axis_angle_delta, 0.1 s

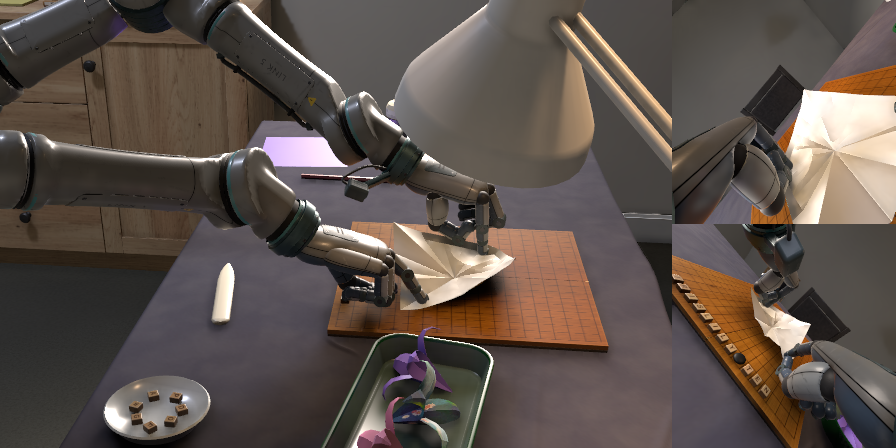R 667 191 745, 22 3 -97, 84 50 21, 0, tips 33 78 94, 29 110 116, 5 29 74, -8 26 69, -19 29 64. L 747 373 767, 35 15 -93, -93 -3 -35, 0, tips 21 -45 80, 18 -50 119, 6 -36 87, -8 -31 78, -19 -32 71. Camera 964 -618 1255, -35 84 -42, 92 39 0

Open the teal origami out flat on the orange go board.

right position: 0.0 0.0 -0.1; rotation: -0.72 0.69 -0.05 0.3; thumb: -0.1 0.0 0.0; index: 0.0 -0.2 0.1; middle: 0.0 0.0 0.0; ring: 0.0 0.0 -0.1; little: 0.0 0.0 0.1
left position: 0.0 0.5 -0.4; rotation: 0.03 0.62 -0.78 0.1; thumb: -0.1 0.0 -0.1; index: 0.0 0.0 0.0; middle: 0.0 0.0 0.1; ring: 0.0 0.0 0.0; little: 0.0 0.0 0.0
